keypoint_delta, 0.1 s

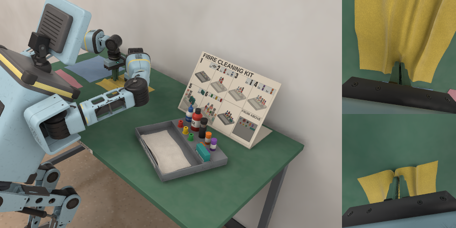R -132 907 1533, 0 100 0, -74 0 -67, 5. L -255 907 1670, 1 100 0, -73 1 -68, 2. Base. Camera 920, 3 56 83, 100 -6 0

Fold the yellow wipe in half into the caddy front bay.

R501504501504500502497500496 L501505501496500497502500504 B500500500
